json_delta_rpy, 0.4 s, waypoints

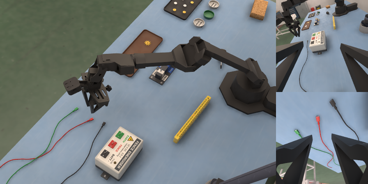R 519 -41 85, 7 31 -95, -83 54 12, 34. L 285 297 223, 5 -95 -32, -94 6 -33, 66. Camera 73 540 1242, 24 -52 -82, -87 -49 6

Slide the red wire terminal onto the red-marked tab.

{"right": {"position": {"x": 13.9, "y": 9.5, "z": -31.3}, "rotation": {"roll": -2.4, "pitch": -8.7, "yaw": 7.0}}, "left": {"position": {"x": 0.1, "y": -0.1, "z": 0.2}, "rotation": {"roll": -0.1, "pitch": 0.0, "yaw": 0.0}}}
